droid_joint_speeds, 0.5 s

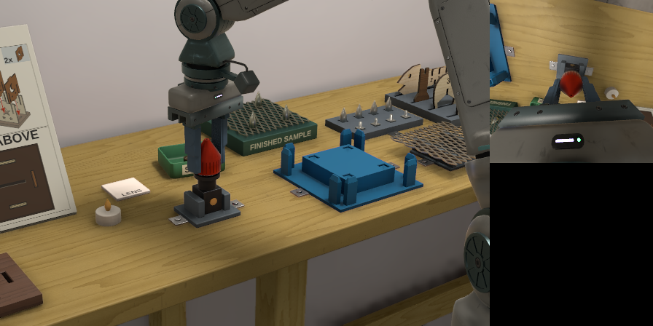R joints 18 30 44 98 -23 62 17, 551 127 90, 1 0 -100, -28 96 0, 41. Torso joints 441. Camera -432 680 576, 78 -49 -40, -53 -85 1

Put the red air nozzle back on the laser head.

[-0.32, -0.10, -0.45, 0.00, 0.25, -0.07, 1.84, 0.72, 0.000]
